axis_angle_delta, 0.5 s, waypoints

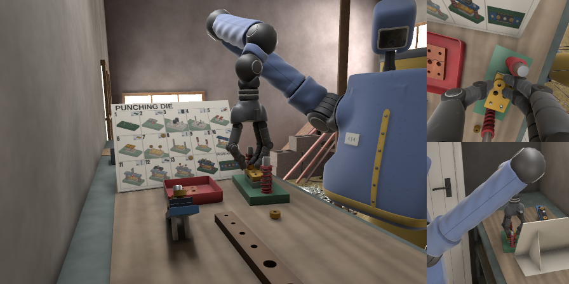R 564 -65 92, 0 0 -100, -100 2 0, 17, tips 0 -20 177, 15 19 178, -15 19 178. Camera 1019 638 281, -43 -89 -15, -90 44 -3

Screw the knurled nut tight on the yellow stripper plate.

position: 0.0 -0.2 -0.1; rotation: 0.00 0.01 -1.00 37.2; gripper: 0.0; thumb: 0.0 2.6 -1.2; index: 0.0 -2.1 -0.9; middle: 0.0 -2.0 -0.8
